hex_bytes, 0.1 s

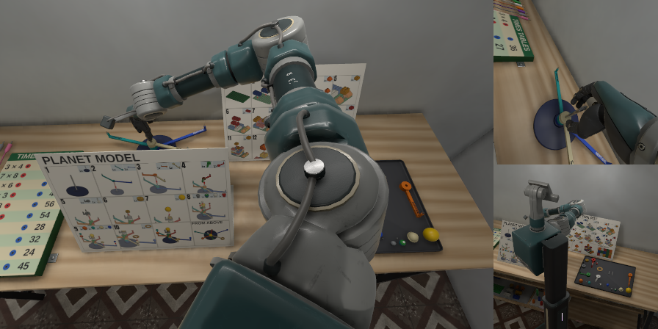R -321 583 481, -7 100 -4, -66 -1 75, 33, tips 15 23 124, 24 71 125, 6 71 125, -10 41 63, -21 39 58. Base. Head -62 58. Camera 694, 0 85 53, 100 0 0

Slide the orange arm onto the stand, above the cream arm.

8008097827F37A07FEA9E8008008008008008008008008008008008007FB7FC818800800800800800
